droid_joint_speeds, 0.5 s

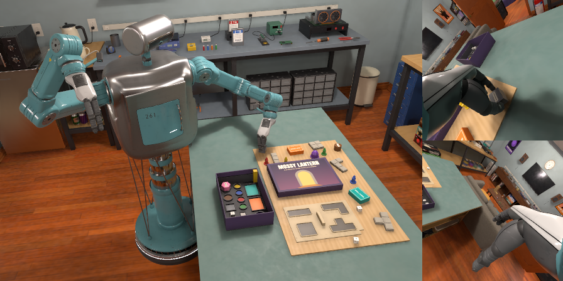R joints 114 45 -50 92 76 -115 38, 489 -287 474, 0 0 -100, 100 0 0, 96, tips 15 -12 123, 21 106 124, 4 106 125. L joints -19 51 30 113 84 -75 -48, 342 413 35, 0 0 -100, -66 75 0, 21, tips 15 -22 124, 15 -72 126, 6 -44 74. Torso joints 307. Base. Camera 1437 -329 958, -76 33 -56, 44 90 -6

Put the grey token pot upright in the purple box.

[0.00, 0.00, 0.00, 0.00, 0.00, 0.00, 0.00, 0.00, 0.000, 0.000, 0.000, 0.000, 0.000, 0.000, 0.000, 0.000, 0.000, 0.00, 0.00, 0.00, -0.01, 0.00, 0.00, -0.01, 0.98, 0.002, -0.023, -0.004, 0.002, 0.025, -0.005, -0.001, 0.000, -0.005, 0.000, 0.000, 0.000, 0.000]
